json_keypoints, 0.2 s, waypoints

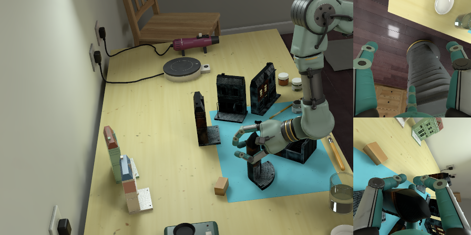R 422 -602 97, 27 -85 -45, -73 -48 49, 14, tips 0 -22 145, 10 6 144, -10 7 144. L 450 -54 251, 0 0 -100, 0 -100 0, 142, tips 0 82 147, 71 -41 147, -71 -41 147. Camera 1370 79 963, -61 -58 -54, -63 77 -12
{"right": {"points": [389.8, -499.5, 151.0, 434.2, -593.5, 88.7, 409.3, -610.1, 105.5], "thumb": [0.0, -21.7, 145.4], "index": [9.8, 5.5, 143.7], "middle": [-10.4, 6.7, 143.8]}, "left": {"points": [450.3, -53.9, 370.8, 449.9, -134.7, 250.7, 450.0, 27.4, 251.0], "thumb": [0.0, 82.0, 146.6], "index": [71.1, -41.0, 146.5], "middle": [-71.1, -41.0, 146.5]}}

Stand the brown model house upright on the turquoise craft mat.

{"right": {"points": [390.3, -496.0, 148.1, 433.5, -592.6, 89.4, 410.9, -607.2, 105.1], "thumb": [0.0, -19.7, 144.9], "index": [8.9, 5.1, 143.3], "middle": [-11.0, 4.2, 143.5]}, "left": {"points": [449.6, -54.4, 371.1, 449.4, -135.4, 251.1, 449.5, 26.7, 251.2]}}
